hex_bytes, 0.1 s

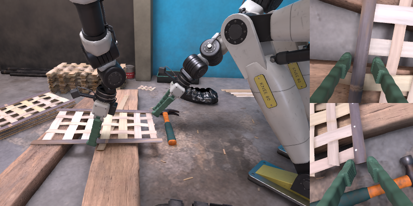R 10 459 900, -59 81 6, 8 -2 100, 21. L -210 460 697, -32 95 3, 1 -3 100, 38. Camera 535, 0 42 91, 100 0 0

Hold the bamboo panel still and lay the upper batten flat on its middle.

800800800800800800FFC800800800800800800B1D
